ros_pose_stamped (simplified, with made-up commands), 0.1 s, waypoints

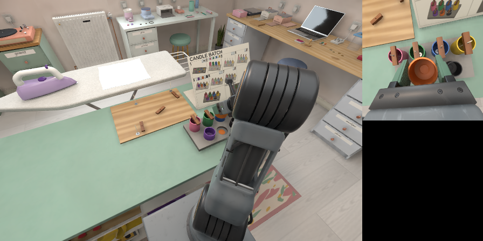R 423 -276 162, 64 0 -77, 0 -100 0, 55. Base. Head -26 48. Camera 10 132 687, 60 -29 -74, -44 -90 0
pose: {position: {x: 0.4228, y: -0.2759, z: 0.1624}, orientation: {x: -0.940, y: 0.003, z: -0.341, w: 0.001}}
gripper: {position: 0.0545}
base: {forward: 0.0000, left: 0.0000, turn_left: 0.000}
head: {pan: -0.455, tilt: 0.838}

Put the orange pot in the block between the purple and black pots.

pose: {position: {x: 0.4019, y: -0.2913, z: 0.1283}, orientation: {x: -0.940, y: -0.033, z: -0.339, w: 0.011}}
gripper: {position: 0.0455}
base: {forward: 0.0003, left: 0.0000, turn_left: -0.001}
head: {pan: -0.461, tilt: 0.834}
